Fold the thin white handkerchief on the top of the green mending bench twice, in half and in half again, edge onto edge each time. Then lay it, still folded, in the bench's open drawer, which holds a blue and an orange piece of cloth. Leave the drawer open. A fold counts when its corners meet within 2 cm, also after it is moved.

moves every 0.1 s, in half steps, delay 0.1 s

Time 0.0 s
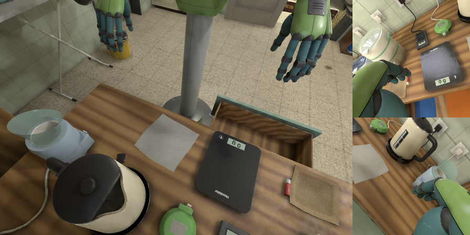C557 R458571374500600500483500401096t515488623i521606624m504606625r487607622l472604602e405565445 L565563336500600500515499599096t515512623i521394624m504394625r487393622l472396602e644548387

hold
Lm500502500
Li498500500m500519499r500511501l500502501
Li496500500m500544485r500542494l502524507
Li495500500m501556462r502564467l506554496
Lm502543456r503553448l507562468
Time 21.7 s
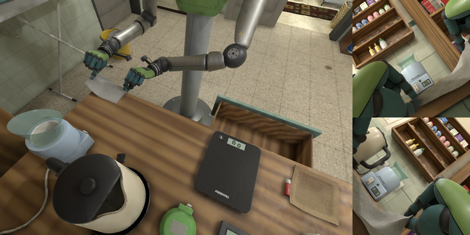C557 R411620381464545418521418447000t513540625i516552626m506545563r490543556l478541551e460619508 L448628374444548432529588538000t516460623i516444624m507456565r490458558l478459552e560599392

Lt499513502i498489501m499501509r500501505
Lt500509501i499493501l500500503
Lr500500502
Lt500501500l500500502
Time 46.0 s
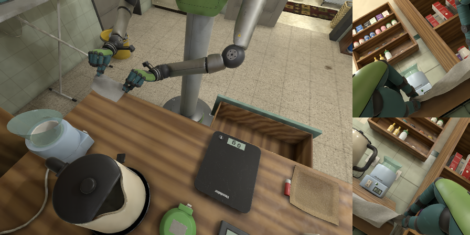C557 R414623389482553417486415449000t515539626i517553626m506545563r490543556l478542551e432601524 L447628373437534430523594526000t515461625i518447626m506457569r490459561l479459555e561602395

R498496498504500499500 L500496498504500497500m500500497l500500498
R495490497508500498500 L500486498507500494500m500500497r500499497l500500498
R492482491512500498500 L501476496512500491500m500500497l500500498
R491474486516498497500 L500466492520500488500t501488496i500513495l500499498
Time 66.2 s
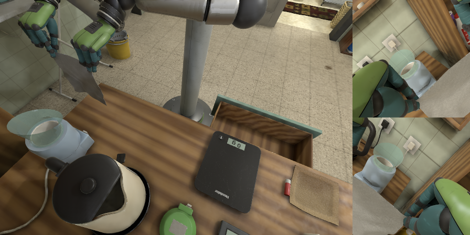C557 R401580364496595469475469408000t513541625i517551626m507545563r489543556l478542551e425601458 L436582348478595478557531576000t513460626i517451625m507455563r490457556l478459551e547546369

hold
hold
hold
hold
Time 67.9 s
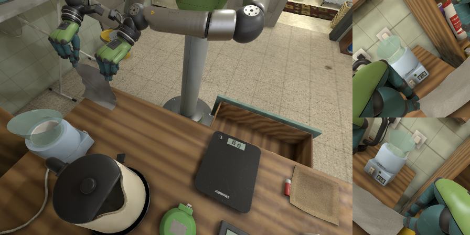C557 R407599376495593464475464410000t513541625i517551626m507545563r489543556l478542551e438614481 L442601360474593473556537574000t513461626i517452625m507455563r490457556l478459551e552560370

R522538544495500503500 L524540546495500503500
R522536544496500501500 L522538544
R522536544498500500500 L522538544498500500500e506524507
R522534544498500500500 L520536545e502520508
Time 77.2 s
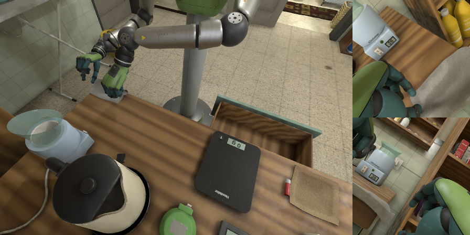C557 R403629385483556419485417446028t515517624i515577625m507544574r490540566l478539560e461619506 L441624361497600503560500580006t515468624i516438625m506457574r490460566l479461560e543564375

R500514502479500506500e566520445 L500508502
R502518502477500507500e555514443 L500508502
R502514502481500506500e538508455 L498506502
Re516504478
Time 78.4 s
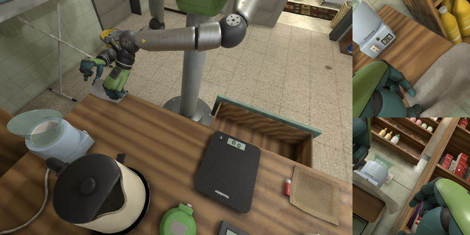C557 R403631385481541411489409461028t515517624i515577625m507544574r490540566l478539560e473623494 L441628362497600503560500580005t515468624i516438625m506457574r490460566l479461560e543566376

L500504500i499501500
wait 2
L502504502
L503504504t501500500
L506504507
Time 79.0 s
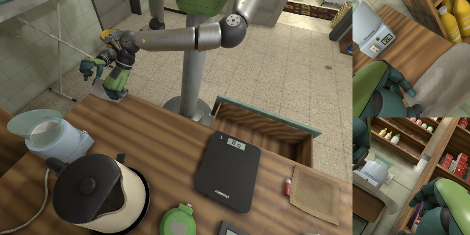C557 R403631385481541411489409461028t515517624i515577625m507544574r490540566l478539560e473623494 L441628362497600503560500580005t515468624i515439625m506457574r490460566l479461560e543566376

L506504509
L504504509
L504504507
L506504507
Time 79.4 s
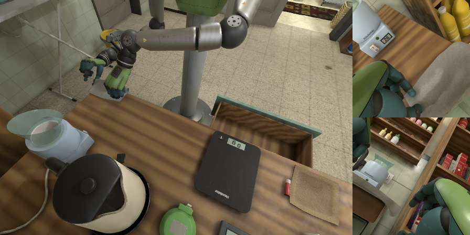C557 R403631385481541411489409461028t515517624i515577625m507544574r490540566l478539560e473623494 L442628364496600502560500580005t515468624i515439625m506457574r490460566l479461560e544567376

hold
hold
hold
L500498500
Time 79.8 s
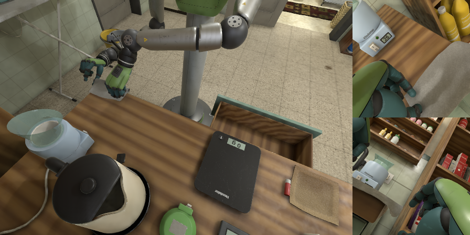C557 R403631385481541411489409461028t515517624i515577625m507544574r490540566l478539560e473623494 L442628364496600502560500580005t515468624i515439625m506457574r490460566l479461560e544567376

L497486495
L490472492498502500500
L468472494491510508500
L445478501485518515500
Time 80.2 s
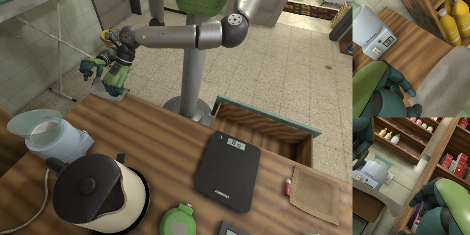C557 R403631385481541411489409461028t515517624i515577625m507544574r490540566l478539560e473623494 L439623363494600500562504578005t515468624i515439625m506457574r490460566l479461560e543565376

L432488508477524519500
L426494509474526522500
L425498512474528522500
L427502511476528521500e472528532
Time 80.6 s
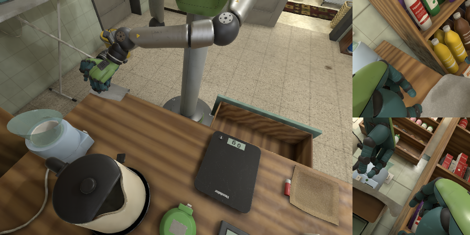C557 R403631385481541411489409461028t515517624i515577625m507544574r490540566l478539560e473623494 L423621364478597485574526562005t515468624i515439625m506457574r490460566l479461560e537567380

L439508511481520516500
L453514508489510508500
L465518507
L475516505
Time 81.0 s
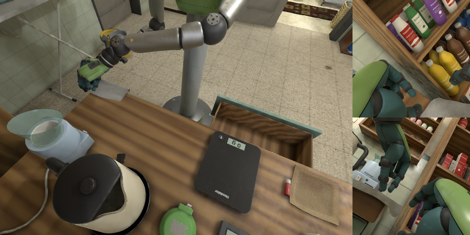C557 R403631385481541411489409461028t515517624i515577625m507544574r490540566l478539560e473623494 L411623366470593480578536552005t515468624i515439625m506457574r490460566l479461560e529570388

L488510502500500502500
hold
hold
hold
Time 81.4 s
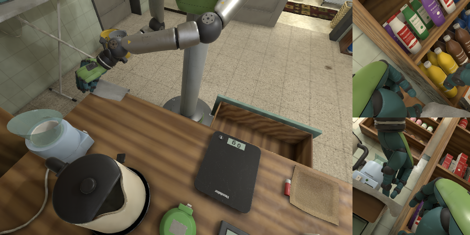C557 R403631385481541411489409461028t515517624i515577625m507544574r490540566l478539560e473623494 L409625367469593480577537552005t515468624i515439625m506457574r490460566l479461560e528571390

L500502500
L498508498
L495514497
hold
L498506498
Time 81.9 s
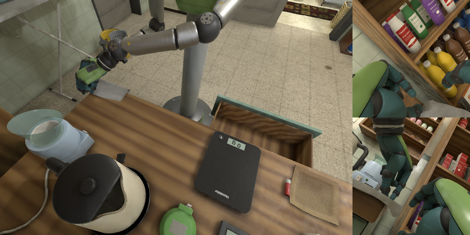C557 R403631385481541411489409461028t515517624i515577625m507544574r490540566l478539560e473623494 L409626366469593480577537552004t516467624i515439625m506457574r490460566l479461560e527572391

L500504500t499501500
hold
L500502500t499502501
Lt499503501
L501502504
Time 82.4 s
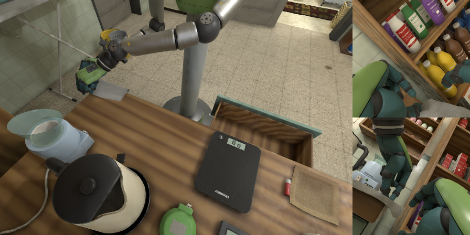C557 R403631385481541411489409461028t515517624i515577625m507544574r490540566l478539560e473623494 L409627366469593480577537552003t515466624i515439625m506457574r490460566l479461560e527572391

L504502507t499504501
L504502509
L504504509
L504504509t500505501
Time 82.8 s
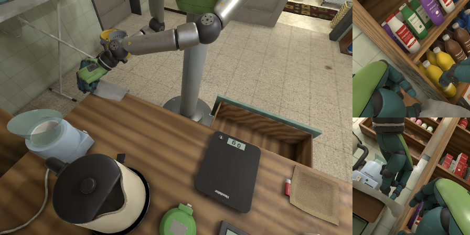C557 R403631385481541411489409461028t515517624i515577625m507544574r490540566l478539560e473623494 L409627368469593480577537552003t514466624i515439625m506457574r490460566l479461560e528572391

L506506509
L506506509t501506502
L504504509t501507502
Lt501508502
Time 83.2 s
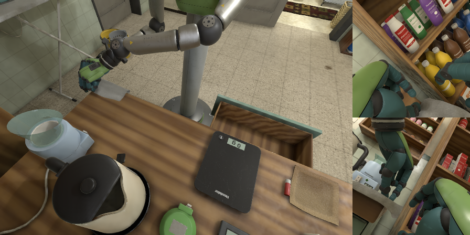C557 R403631385481541411489409461028t515517624i515577625m507544574r490540566l478539560e473623494 L410627370469593480577537552002t514464624i515439625m506457574r490460566l479461560e529573390

Lt501509502
L500506502t502510502
hold
Lt502511502
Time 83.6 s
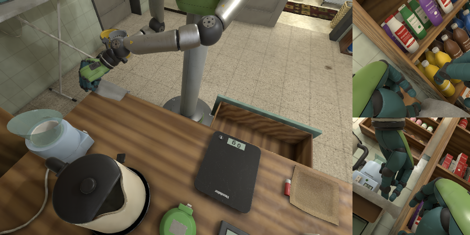C557 R403631385481541411489409461028t515517624i515577625m507544574r490540566l478539560e473623494 L411627370469593480577537552002t515465624i515439625m506457574r490460566l479461560e529573390

hold
L500500500t502512502
L500496498
L497494496t501511502
L496496489498498500500t500507502
L494498481
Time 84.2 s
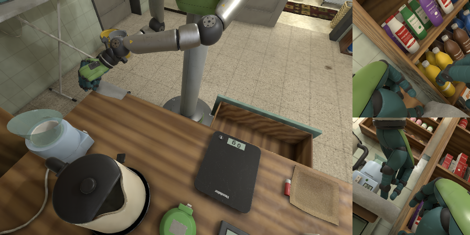C557 R403631385481541411489409461028t515517624i515577625m507544574r490540566l478539560e473623494 L410625369469593480577537552011t517474625i515439625m506457574r490460566l479461560e528573390

L496506482t499501500
L498512490t499499500
L501512496500500500500t498498499
Lt498498499
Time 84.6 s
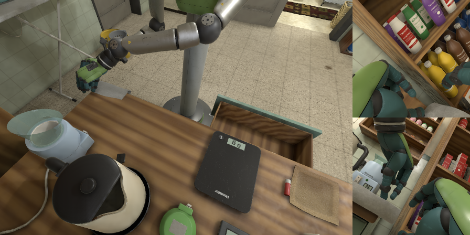C557 R403631386481541411489409461028t515517624i515577625m507544574r490540566l478539560e473623494 L409626367469593479577537552010t516473626i515439625m506457574r490460566l479461560e527572391

Lt498498499
Lt498499500
L500506498
hold
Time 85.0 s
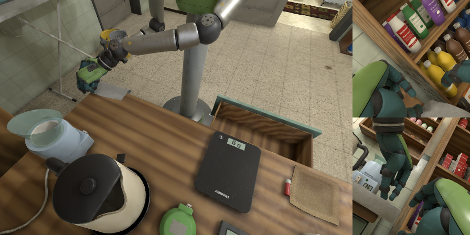C557 R403631385481541411489409461028t515517624i515577625m507544574r490540566l478539560e473623494 L409626367469593479577537552005t515468624i515439625m506457574r490460566l479461560e527573391

L502504500
L503504504
L504502507
L506502507
